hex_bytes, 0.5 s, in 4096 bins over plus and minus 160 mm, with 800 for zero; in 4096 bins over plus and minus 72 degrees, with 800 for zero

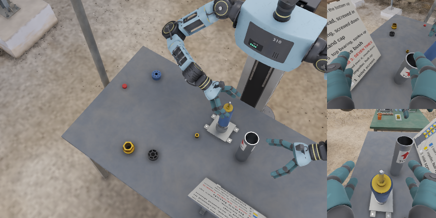R 252 1215 633, 74 50 -44, -51 0 -86, 97, tips 19 -56 131, 19 56 131, -19 57 131, -19 -57 131. L 386 1175 379, -87 50 2, 2 0 100, 112, tips 19 66 131, 19 -66 131, -19 -66 131, -19 66 131. Base. Camera 1477, -3 89 45, 100 3 0

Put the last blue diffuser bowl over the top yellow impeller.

69F80A5177F07FD80C20D800800800800800800800800800800800800800800800800800800000800800800800800800800800800800800800800800800
